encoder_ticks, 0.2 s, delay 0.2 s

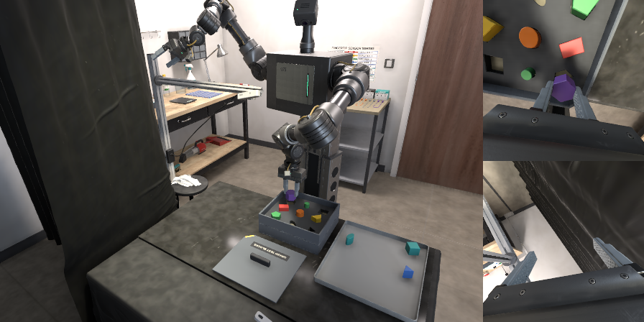R joints 161 32 -147 121 -81 -12 -130, 529 -471 657, 60 -62 -50, 80 44 41, 110. L joints 77 17 -121 125 -68 -30 30, 315 154 117, 0 0 -100, 25 -97 0, 39. Torso joints 859. Base. Camera 1201 874 815, -58 -69 -43, -75 66 -4
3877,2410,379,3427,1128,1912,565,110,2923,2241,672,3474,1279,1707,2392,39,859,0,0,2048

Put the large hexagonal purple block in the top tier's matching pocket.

3877,2409,380,3428,1128,1912,565,110,2901,2251,684,3460,1272,1695,2371,0,859,0,0,2048
